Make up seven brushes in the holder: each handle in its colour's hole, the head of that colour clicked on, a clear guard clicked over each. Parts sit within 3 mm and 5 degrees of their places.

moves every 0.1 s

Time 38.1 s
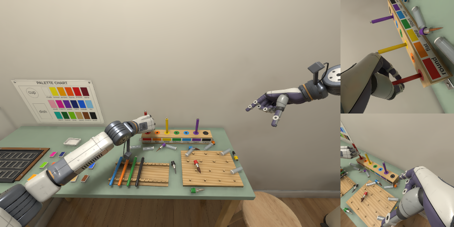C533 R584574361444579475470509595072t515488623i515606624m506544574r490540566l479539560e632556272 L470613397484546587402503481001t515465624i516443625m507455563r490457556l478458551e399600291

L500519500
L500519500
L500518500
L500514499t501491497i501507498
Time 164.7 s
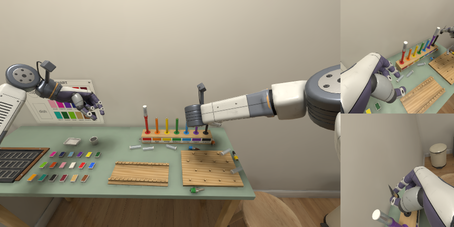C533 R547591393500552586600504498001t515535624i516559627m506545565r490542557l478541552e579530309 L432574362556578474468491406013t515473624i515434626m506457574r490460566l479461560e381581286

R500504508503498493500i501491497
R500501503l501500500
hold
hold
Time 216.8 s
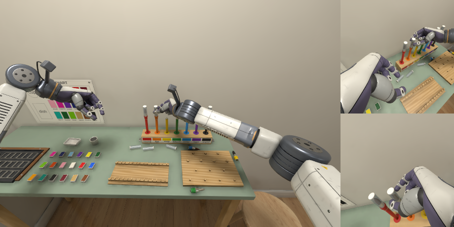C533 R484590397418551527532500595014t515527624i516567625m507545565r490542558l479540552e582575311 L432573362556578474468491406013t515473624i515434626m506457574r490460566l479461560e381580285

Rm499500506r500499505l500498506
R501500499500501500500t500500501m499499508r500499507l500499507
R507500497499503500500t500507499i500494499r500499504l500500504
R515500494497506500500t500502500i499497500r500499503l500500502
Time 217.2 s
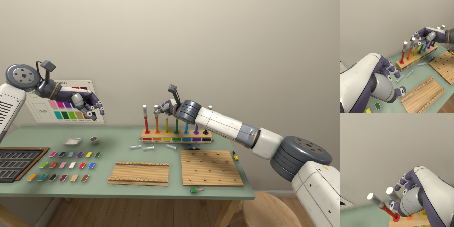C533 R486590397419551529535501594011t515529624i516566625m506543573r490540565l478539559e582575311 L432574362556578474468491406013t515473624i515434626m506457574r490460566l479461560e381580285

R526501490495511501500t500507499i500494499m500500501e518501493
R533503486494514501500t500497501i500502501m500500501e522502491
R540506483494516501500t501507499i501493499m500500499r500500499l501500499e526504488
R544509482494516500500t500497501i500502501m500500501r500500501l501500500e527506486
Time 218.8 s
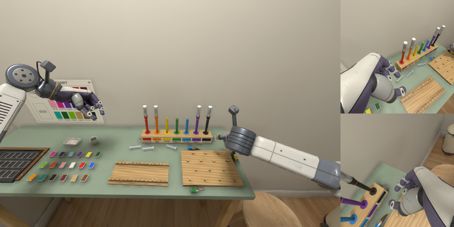C533 R557611369460565564592528529012t515528625i515566625m506543575r490540566l479539560e619580285 L432573362556578474468492406013t515473624i515434626m506457574r490460566l479461560e381581286

R542521483493516500500
R540523483493516500500
R534523486494516501500e508501488
R527522489494515501500e504501494
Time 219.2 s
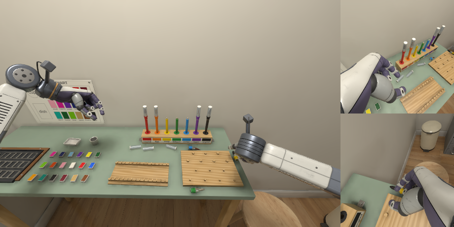C533 R573621362474571566595531504012t515528625i515566625m506543575r490540566l479539560e624581278 L432574362556578474468492406013t515473624i515434626m506457574r490460566l479461560e381581286

R518519493494514501500
R509516495495512500500
R502509498497507500500
hold
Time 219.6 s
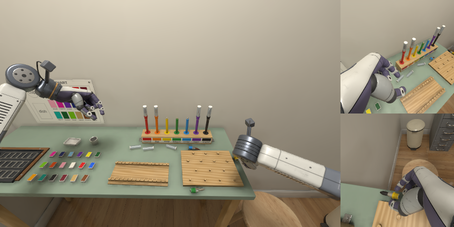C533 R578626360483575564595531489012t515528625i515566625m506543575r490540566l479539560e623583279 L432573362556578474468491406013t515473624i515434626m506457574r490460566l479461560e381580285

hold
hold
R502503502496498501500
R503507503491497502500
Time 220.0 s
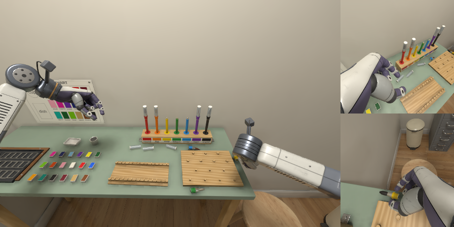C533 R578627361481577561594531490012t515528625i515566625m506543575r490540566l479539560e623583279 L432573362556578474468492406013t515473624i515434626m506457574r490460566l479461560e381580286

R503509503489497502500
R502509502489497502500
R502509502489497502500
R502509502489497502500
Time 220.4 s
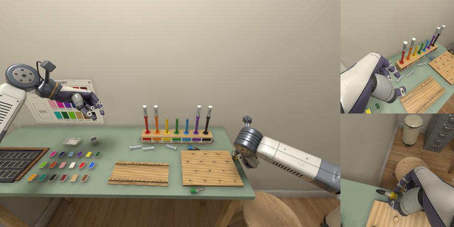C533 R579631361476585547594532489012t515528625i515566625m506543575r490540566l479539560e622582281 L432573362556578474468491406013t515473624i515434626m506457574r490460566l479461560e381580286

R501509501492498501500
R500508500t500506500i500496500
R500506500499500500500
R500503500t500506500i500496500
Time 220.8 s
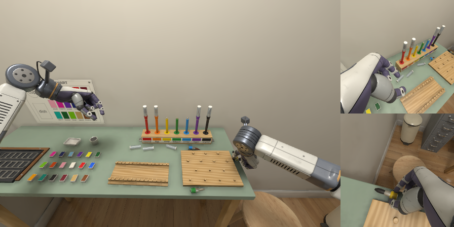C533 R579634361475587543594533488008t515530625i515562625m506543574r490540566l479539560e620583282 L432573362556578474468492406013t515473624i515434626m506457574r490460566l479461560e381580286

R501503500t500507499i501496500
Rt500507499i501496500
Rt499508499i500496500
Rt500508499i500496500
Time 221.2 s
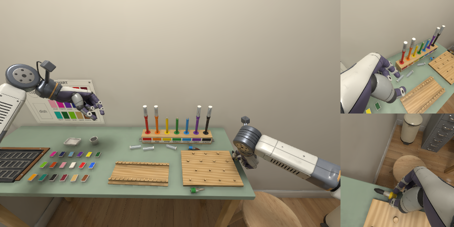C533 R578634361475587543594533488004t515532626i516558625m506543574r490540566l479539560e621583282 L432573362556578474468492406013t515473624i515434626m506457574r490460566l479461560e381581286

Rt500509499i500496500
Rt500510499i500498500
Rt500509498i501497499r500500499
Rt500513496i501493498m500500498r500500498l500501498
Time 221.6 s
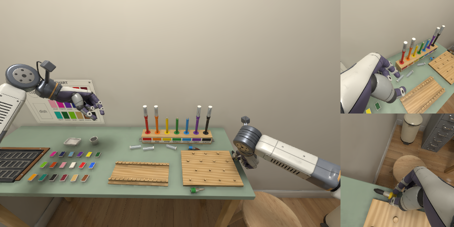C533 R578634361475587543594533489002t515533626i516556626m506543574r490540566l479539560e621583282 L432573362556578474468492406013t515473624i515434626m506457574r490460566l479461560e381581286

Rm500500497r500500497l501500497
R502503500t500515496i501492498m500500497r500500497l501500497
R502500500i501493498m500500497r500500497l500500498
R503499500499498499500m500500497r500500497l500500498
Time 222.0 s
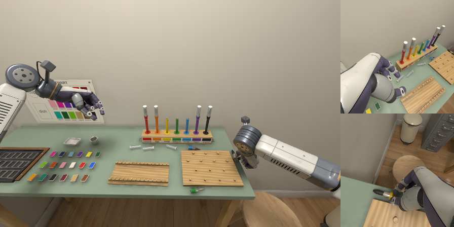C533 R579634361475587542594533488000t515535626i516556626m506543571r491540563l479539556e621583282 L432573362556578474468492406013t515473624i515434626m506457574r490460566l479461560e381580286

R503499501500495499500t501512496m500500497r500500497l500501498
R504500500500494500500t502507498i501494498m500500497r499501498
R503501500500493500500t502506498i501494498l500501499
R502501501500494500500i501493497
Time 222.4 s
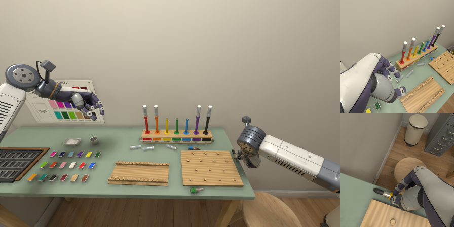C533 R580633361472587540595532497000t516538625i516554625m506544567r490541560l479540554e622582280 L432573362556578474468492406013t515473624i515434626m506457574r490460566l479461560e381580286

R501502501i501495498r500501499
Rt500503499i500498499
Rt500501500i500501501r500499500
Rt500498500i500503501r500499501
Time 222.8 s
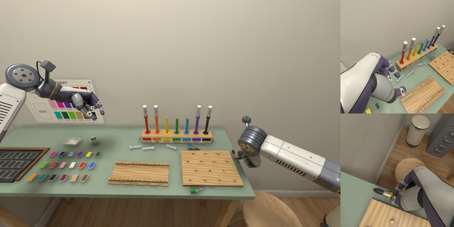C533 R580633361471587539595532498000t516537625i516554626m506544567r490541560l478540554e623582280 L432573362556578474468492406013t515473624i515434626m506457574r490460566l479461560e381580286

Rt500496500i500505500
Rt500493500i499509500m500500502r500500502l500500501
Rt499493500m500501503r500500503l500500502
Rt499495499m500501504r500500504l500500503
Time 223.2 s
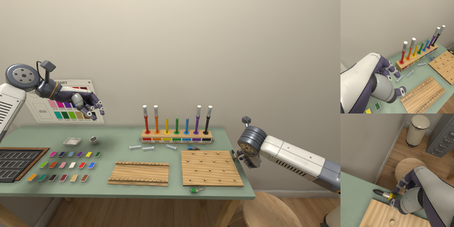C533 R580634361471587539595532498008t515530625i516563626m506544569r490540562l478540556e623582280 L432573362556578474468491406013t515473624i515434626m506457574r490460566l479461560e381580286

Ri499501500m500501503l500500502
Rt500501500m500500502r500500502l500500502
Rm500500502r500500502
hold
Rm500500502
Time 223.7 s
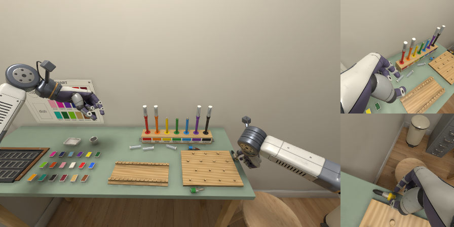C533 R580634361471587539595532498009t515530625i515563626m506544573r490540566l478540558e623582280 L432573362556578474468491406013t515473624i515434626m506457574r490460566l479461560e381580286

Rl501499501
Rt500502500i500499500m500499501
R499501501500501503500t500506499i501494499m500499500r500500499e501497500
R498502501500502505500t500502500i500499500r500500501
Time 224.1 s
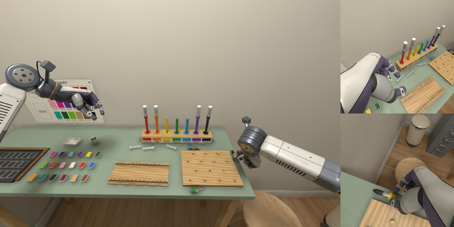C533 R580634361470587539594534498005t515532624i515561625m506544574r490540566l479539559e623582280 L432573362556578474468492406013t515473624i515434626m506457574r490460566l479461560e381580286

R498502501500503505500r500500501l500500501
R498502501500502505500i500502500m500500501r500500501
R499502501500501503500t500499500
R500501500r500500499
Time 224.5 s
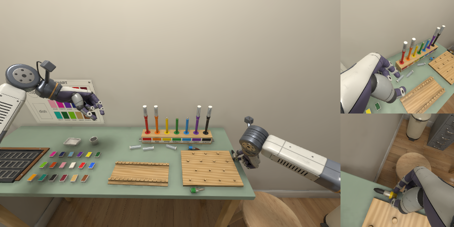C533 R579634362466585540592540495005t515532625i516561625m506543575r490540567l479539560e623582279 L432573362556578474468492406013t515473624i515434626m506457574r490460566l479461560e381580286

hold
Rt500501500i500497501
hold
Ri500496500
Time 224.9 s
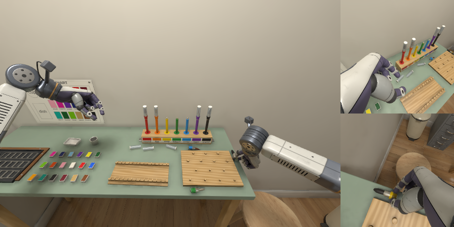C533 R579634362466585540592540495004t515532625i516559626m506543575r490540566l479539560e623582279 L432573362556578474468491406013t515473624i515434626m506457574r490460566l479461560e381581286

Rt500502499
Rt501507498i501494498m500500498r500500499l500500499
Rt501509498i501493498m500500497r500500497l500500497
Rm500500497
